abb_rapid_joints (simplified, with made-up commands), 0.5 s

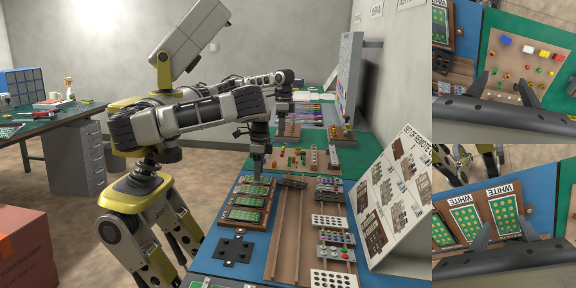R joints 104 -18 -106 85 -75 71 -85, 299 161 846, 0 0 -100, -7 100 0, 57. L joints 87 86 -73 117 96 -103 37, 341 386 944, 0 0 -100, -8 100 0, 63. Torso joints 329. Base. Camera 518 -908 1300, -32 90 -30, 94 33 -1
T_ROB_R: MoveAbsJ [103.7,-17.8,-106.3,85.3,-74.7,71.2,-85.2], v10, fine, tool0;
T_ROB_R: g_MoveTo 56.8;
T_ROB_L: MoveAbsJ [87.4,85.6,-72.9,116.9,96.5,-102.8,36.9], v10, fine, tool0;
T_ROB_L: g_MoveTo 63.3;
Set_torso [328.5];
Set_base [0.0,0.0,0.0];

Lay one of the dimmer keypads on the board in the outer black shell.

T_ROB_R: MoveAbsJ [105.9,-2.4,-107.9,92.4,-74.2,71.4,-94.2], v200, fine, tool0;
T_ROB_L: MoveAbsJ [87.3,85.6,-73.0,116.9,96.4,-102.7,36.8], v10, fine, tool0;
Set_base [0.1,0.0,0.0];
